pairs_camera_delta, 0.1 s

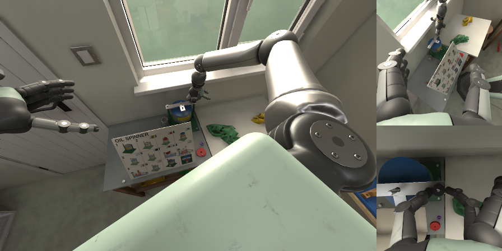R 43 -176 861, -5 31 95, 95 -27 14, 24, tips 0 -22 144, 23 102 129, 0 19 146, -23 100 132. L -291 -46 331, 53 -19 83, 65 71 -26, 126, tips 0 76 145, 23 -74 147, 0 -74 147, -23 -74 147. Base. Camera 838, 0 -55 -84

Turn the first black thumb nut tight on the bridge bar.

R: position x=-2 y=+0 z=+0 rotation rx=+0.2 ry=+14.0 rz=+20.8 grip=-18 thumb thumb_x=+0 thumb_y=+17 thumb_z=-6 index index_x=+0 index_y=-6 index_z=+5 middle middle_x=+0 middle_y=-24 middle_z=-11 ring ring_x=+0 ring_y=-4 ring_z=+3 | L: position x=+0 y=+0 z=+0 | base forward=+0 left=+0 turn_left=+0.0
